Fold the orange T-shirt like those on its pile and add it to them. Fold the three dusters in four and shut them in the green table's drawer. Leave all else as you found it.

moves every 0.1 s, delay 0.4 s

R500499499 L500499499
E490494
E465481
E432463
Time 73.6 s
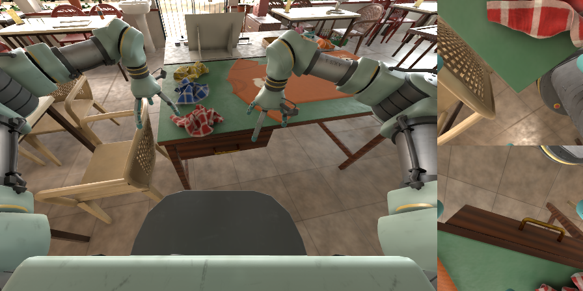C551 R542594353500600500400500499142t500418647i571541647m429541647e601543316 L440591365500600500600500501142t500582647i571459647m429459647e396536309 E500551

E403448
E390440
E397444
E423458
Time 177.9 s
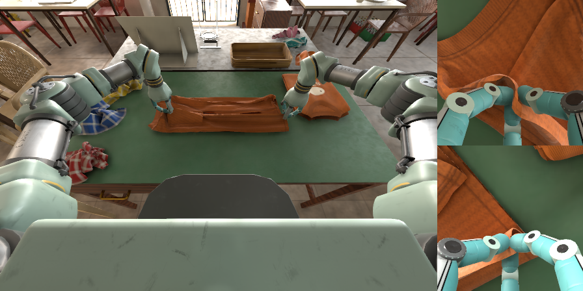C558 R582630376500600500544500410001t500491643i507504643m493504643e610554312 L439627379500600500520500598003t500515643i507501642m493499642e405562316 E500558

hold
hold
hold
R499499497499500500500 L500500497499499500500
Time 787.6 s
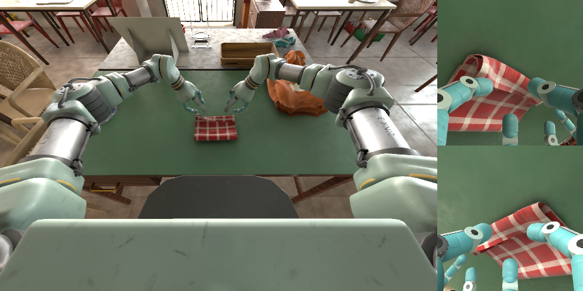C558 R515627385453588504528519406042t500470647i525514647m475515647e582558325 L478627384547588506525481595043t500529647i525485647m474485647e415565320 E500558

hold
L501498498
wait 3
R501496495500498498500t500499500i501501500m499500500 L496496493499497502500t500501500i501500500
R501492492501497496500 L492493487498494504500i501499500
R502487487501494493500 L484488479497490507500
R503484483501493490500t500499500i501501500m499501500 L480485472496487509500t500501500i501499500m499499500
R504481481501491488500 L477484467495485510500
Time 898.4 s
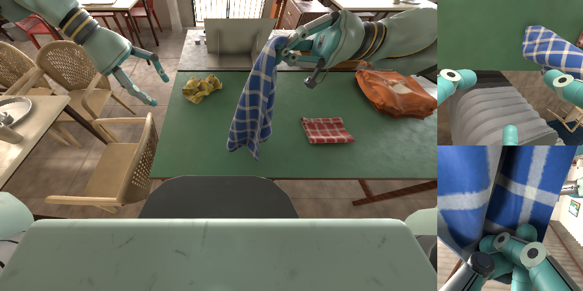C558 R528534332400504502496453412030t500519634i495478635m528500629e637546282 L456565335550587500561465571079t500548647i541476647m458476647e375525288 E500558

hold
hold
hold
hold
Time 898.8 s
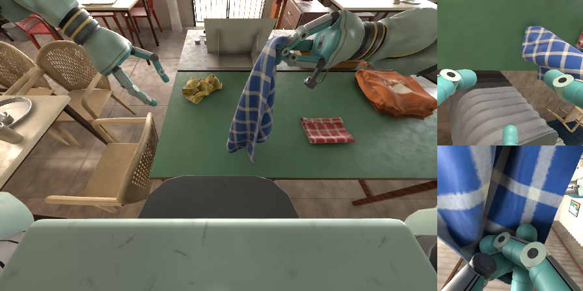C558 R528534332400504502496453412030t500520633i495478635m528500629e637546282 L456565335550587500561465571079t500548647i541476647m458476647e375525288 E500558

hold
hold
hold
hold
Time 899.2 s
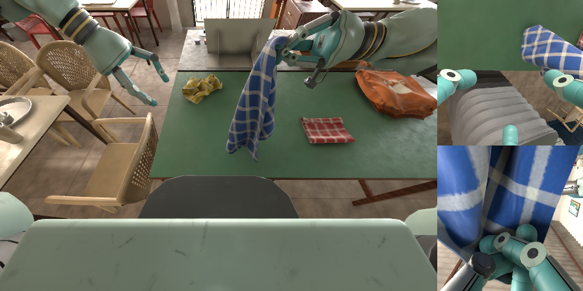C558 R528534332400504502496453412030t500519634i495478635m528500629e637546282 L456565335550587500561465571079t500548647i541476647m458476647e375525288 E500558

hold
hold
hold
hold
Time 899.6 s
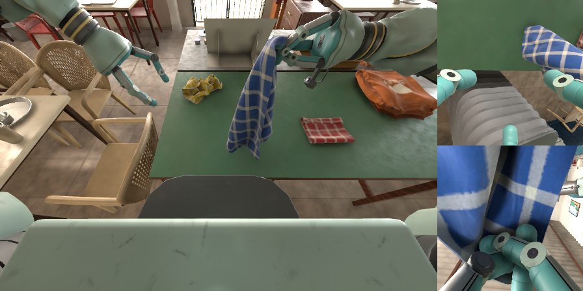C558 R528534332400504502496453412030t500520633i495478635m528500629e637546282 L456565335550587500561465571079t500548647i541476647m458476647e375525288 E500558

hold
hold
hold
hold
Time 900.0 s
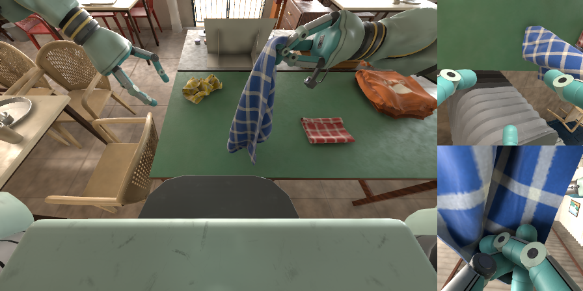C558 R528534332400504502496453412031t500520633i495478635m528500629e637546282 L456565335550587500561465571079t500548647i541476647m458476647e375525288 E500558

hold
hold
hold
hold
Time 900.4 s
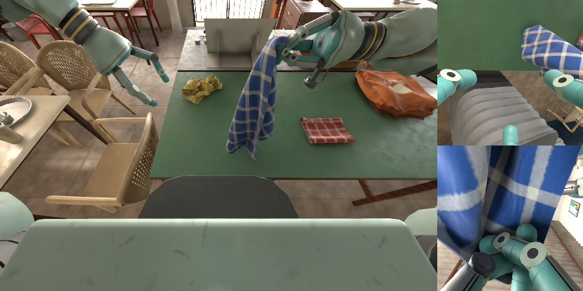C558 R528534332400504502496453412030t500519633i495478635m528500629e637546282 L456565335550587500561465571079t500548647i541476647m458476647e375525288 E500558

hold
hold
hold
hold
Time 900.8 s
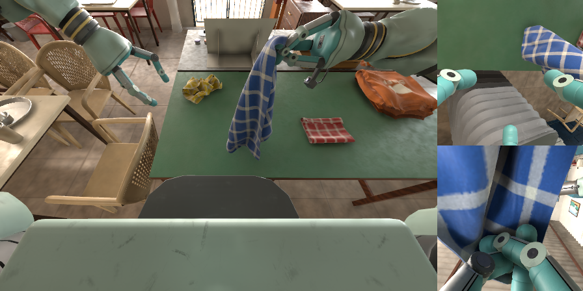C558 R528534332400504502496453412030t500519633i495478635m528500629e637546282 L456565335550587500561465571079t500548647i541476647m458476647e375525288 E500558

hold
hold
hold
hold
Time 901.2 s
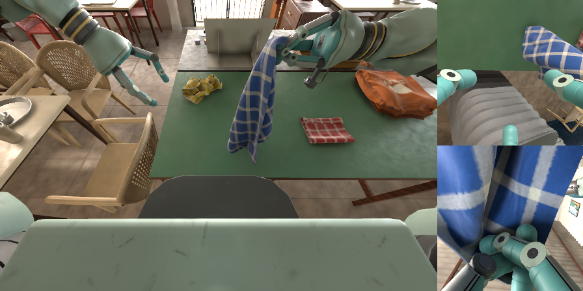C558 R528534332400504502496453412031t500520633i495478635m528500629e637546282 L456565335550587500561465571079t500548647i541476647m458476647e375525288 E500558

hold
hold
hold
hold
